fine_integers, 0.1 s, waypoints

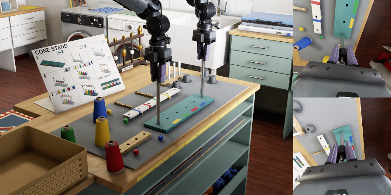R 222 -188 220, 0 0 -100, -99 10 0, 24. L 223 172 221, 0 0 -100, -100 2 0, 24. Base. Camera -615 1397 742, 55 -75 -37, -81 -59 -1
22246,-18826,22013,21038,-23327,-3,2379,22271,17157,22096,21990,-22398,-6,2365,0,0,0

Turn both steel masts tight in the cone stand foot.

22275,-19019,22079,8145,-30295,-44,1794,22271,17157,21896,10628,-29542,-13,1874,0,17,-1
